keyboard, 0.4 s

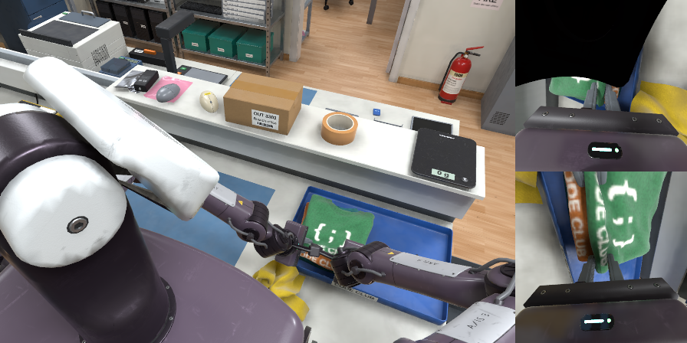R 245 876 510, 24 79 56, 32 -61 72, 23. L 132 876 557, 52 75 42, -31 62 -72, 14. Base. Camera 975, -1 72 70, 100 1 0

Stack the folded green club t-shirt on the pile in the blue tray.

R> x11 L> z9
